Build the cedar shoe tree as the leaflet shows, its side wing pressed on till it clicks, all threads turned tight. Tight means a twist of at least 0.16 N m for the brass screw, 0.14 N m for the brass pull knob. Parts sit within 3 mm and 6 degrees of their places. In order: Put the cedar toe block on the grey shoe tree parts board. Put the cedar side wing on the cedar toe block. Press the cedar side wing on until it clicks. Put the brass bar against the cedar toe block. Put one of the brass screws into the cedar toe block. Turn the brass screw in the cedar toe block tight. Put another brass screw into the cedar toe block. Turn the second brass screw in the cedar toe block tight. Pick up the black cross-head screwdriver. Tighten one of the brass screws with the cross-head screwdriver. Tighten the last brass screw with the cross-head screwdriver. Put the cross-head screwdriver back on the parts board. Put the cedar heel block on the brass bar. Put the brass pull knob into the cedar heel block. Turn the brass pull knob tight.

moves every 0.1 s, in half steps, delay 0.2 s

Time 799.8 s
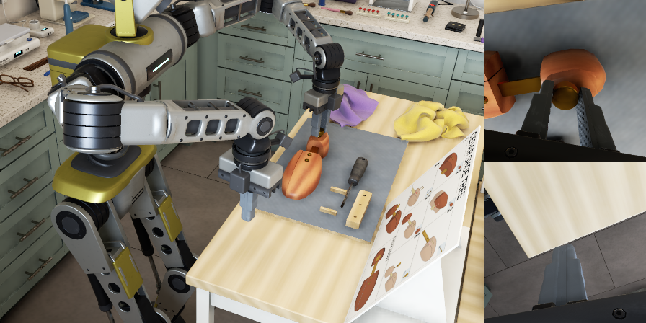C533 R510681482500600500583500444000e450609444 L560701599500600501571500570035e525628659

hold
L502500499500496500500
L502500499500472500500
L500500500500444500500
L500498500500416500500
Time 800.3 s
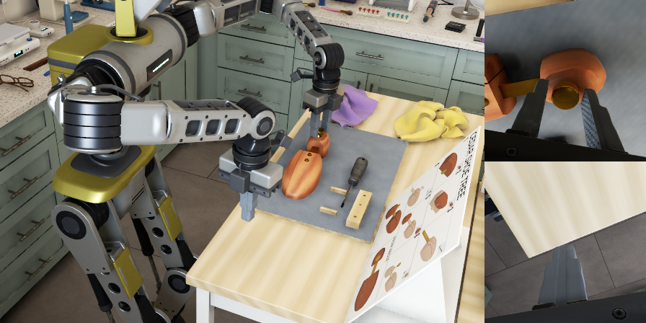C533 R510681482500600500583500444000e450609444 L560701599500600500566500575035e525628659

L500498500500396500500e498492501
L500500500500388500500
L500500500500388500500
L500500500500388500500
L500500500500388500500e500496500
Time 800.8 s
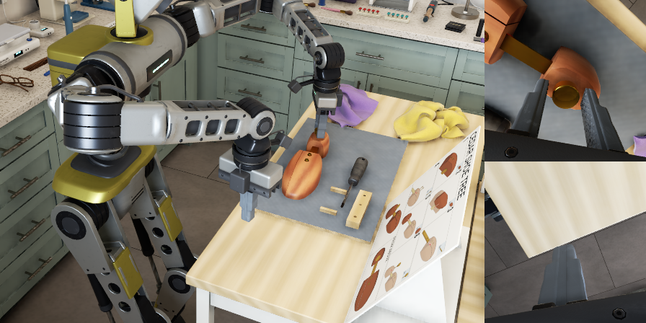C533 R510681482500600500583500444000e450609444 L560701599500600500479499598035e525627659

L500500500500388500500
L499498498499386498500
L498500501500386500500e498496501
L500500500500388500500
L502500499500388500500
